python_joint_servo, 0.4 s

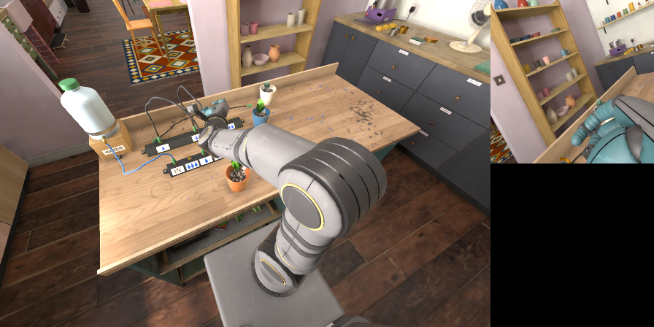R joints -22 -6 -10 131 61 -38 27, 541 10 257, 90 27 -33, 31 -95 8, 12, tips 15 22 90, 14 57 92, 5 36 62. Torso joints 526. Base. Head -25 52. Camera 7 128 631, 56 -26 -79, -42 -91 0
arm.servo_j([-0.379, -0.103, -0.172, 2.288, 1.059, -0.664, 0.469])
arm.gripper.move(0.012)
arm.move_thumb(0.015, 0.022, 0.090)
arm.move_index(0.014, 0.057, 0.092)
arm.move_middle(0.005, 0.036, 0.062)
torso.move(0.526)
base.move(0.000, 0.000, 0.000)
head.move(-0.438, 0.909)

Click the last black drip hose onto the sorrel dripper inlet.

arm.servo_j([-0.383, -0.103, -0.167, 2.288, 1.065, -0.670, 0.464])
arm.move_middle(0.005, 0.037, 0.061)
base.move(0.017, -0.056, 0.000)
